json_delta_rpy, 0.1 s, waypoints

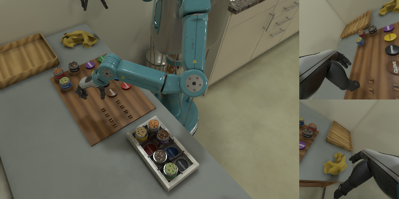R 429 -228 209, 0 0 -100, 100 0 0, 96, tips 15 -12 123, 21 106 124, 4 106 125. L 430 344 135, -1 0 -100, -96 27 0, 58, tips 15 -10 124, 21 -83 125, 4 -83 125. Base. Camera 266 938 841, -7 -61 -79, -99 12 0

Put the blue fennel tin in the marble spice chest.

{"right": {"position": {"x": -0.5, "y": 0.1, "z": 0.7}, "rotation": {"roll": 0.1, "pitch": 0.0, "yaw": 0.0}}, "left": {"position": {"x": 39.2, "y": -43.9, "z": 0.7}, "rotation": {"roll": 0.4, "pitch": -0.3, "yaw": 0.0}, "thumb": {"thumb_x": 0.1, "thumb_y": 0.3, "thumb_z": 0.0}, "index": {"index_x": 0.0, "index_y": -0.2, "index_z": 0.0}, "middle": {"middle_x": 0.0, "middle_y": -0.2, "middle_z": 0.0}}, "base": {"forward": -0.3, "left": 0.1, "turn_left": 0.0}}
